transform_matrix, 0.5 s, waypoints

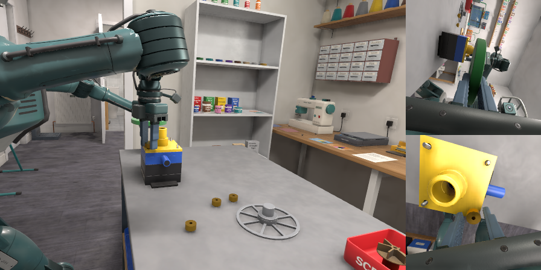R 412 -26 127, 0 -1 -100, 32 -95 1, 35. L 504 303 141, -15 -99 1, 1 0 100, 16. Base. Camera 203 -714 323, 48 85 -22, 88 -48 6
right matrix: 0.947 0.321 -0.001 0.412 0.321 -0.947 -0.008 -0.026 -0.003 0.007 -1.000 0.127; gripper: 0.035
left matrix: 0.989 0.014 -0.147 0.504 -0.147 0.004 -0.989 0.303 -0.013 1.000 0.006 0.141; gripper: 0.016
base: 0.000 0.000 0.000

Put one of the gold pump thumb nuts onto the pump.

right matrix: 0.096 0.995 -0.001 0.412 0.995 -0.096 -0.007 -0.026 -0.007 0.000 -1.000 0.128
left matrix: 0.989 0.015 -0.147 0.504 -0.147 0.007 -0.989 0.303 -0.014 1.000 0.009 0.141; gripper: 0.014
